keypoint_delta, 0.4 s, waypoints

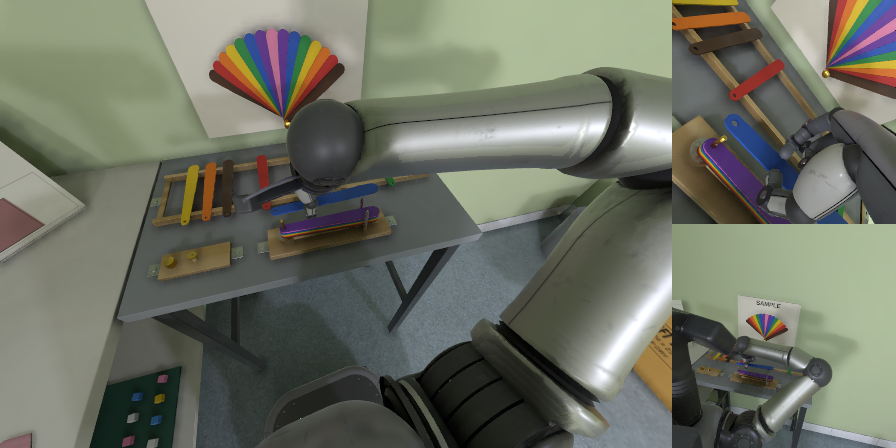R -49 299 273, -1 100 0, -28 0 96, 8, tips 15 25 90, 15 52 92, 6 38 53, -8 36 47. Base. Camera 389, 0 79 61, 100 0 0

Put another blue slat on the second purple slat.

R507502498498499507504499493t500504498i501495498m500500500r500500500
